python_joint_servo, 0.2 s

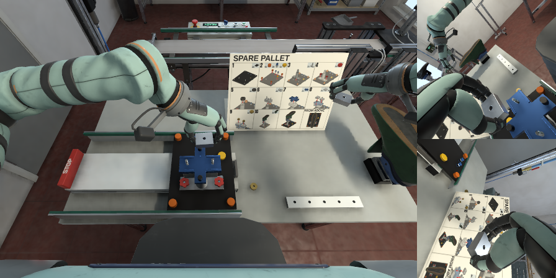R joints 16 83 -10 111 106 -60 -27, 465 -377 281, 36 -19 -91, 50 87 1, 36, tips 12 16 104, 20 65 105, 5 64 105. L joints 70 48 -56 129 103 -77 30, 321 6 299, 0 0 -100, -9 100 0, 35, tips 12 -13 105, 20 -60 106, 5 -60 105. Torso joints 318. Base. Head 0 54. Camera 93 -1 654, 54 0 -84, 0 -100 0
right.servo_j([0.288, 1.454, -0.171, 1.938, 1.846, -1.046, -0.466])
right.gripper.move(0.036)
right.move_thumb(0.012, 0.016, 0.104)
right.move_index(0.020, 0.065, 0.105)
right.move_middle(0.005, 0.064, 0.105)
left.servo_j([1.222, 0.834, -0.976, 2.252, 1.792, -1.339, 0.522])
left.gripper.move(0.035)
left.move_thumb(0.012, -0.013, 0.105)
left.move_index(0.020, -0.060, 0.106)
left.move_middle(0.005, -0.060, 0.105)
torso.move(0.318)
base.move(0.000, 0.000, 0.000)
head.move(0.001, 0.948)

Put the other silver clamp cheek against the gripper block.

right.servo_j([0.289, 1.455, -0.171, 1.939, 1.846, -1.047, -0.464])
right.gripper.move(0.020)
right.move_thumb(0.012, 0.027, 0.102)
right.move_index(0.019, 0.063, 0.105)
right.move_middle(0.005, 0.056, 0.103)
left.servo_j([1.208, 0.764, -1.025, 2.270, 1.733, -1.335, 0.532])
left.gripper.move(0.020)
left.move_thumb(0.014, -0.031, 0.101)
left.move_index(0.019, -0.051, 0.104)
left.move_middle(0.005, -0.052, 0.103)
